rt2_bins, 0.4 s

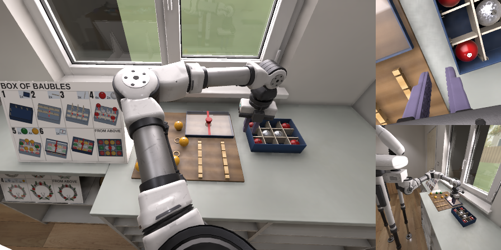R 728 -81 104, 1 0 -100, 11 -99 0, 20. Base. Head 16 45. Camera 248 22 559, 68 19 -71, 28 -96 0

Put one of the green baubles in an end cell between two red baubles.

0 120 179 131 129 128 71 208 128 128 128 128 128
